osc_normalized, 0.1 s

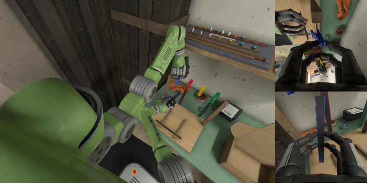R 602 134 150, 93 -26 -26, -32 -92 -22, 17, tips 18 -17 147, 18 16 146, -18 16 147, -18 -17 147. L 673 136 332, 13 -39 -91, 98 -7 17, 10, tips 19 14 145, 18 -12 144, -18 -5 141, -18 5 141. Base. Camera 102 42 789, 51 40 -76, 61 -79 -1

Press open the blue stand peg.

[0.052, 0.019, 0.004, -0.070, -0.057, 0.063, 0.97, 0.000, 0.000, 0.000, 0.000, 0.000, 0.000, 0.000, 0.000, 0.000, 0.000, 0.000, 0.000, 0.000, 0.000, 0.000, 0.000, 0.000, 0.000, 1.00, 0.000, 0.000, 0.000, 0.000, 0.000, 0.000, 0.000, 0.000, 0.000, 0.000, 0.000, 0.000, 0.000, 0.000, 0.000]
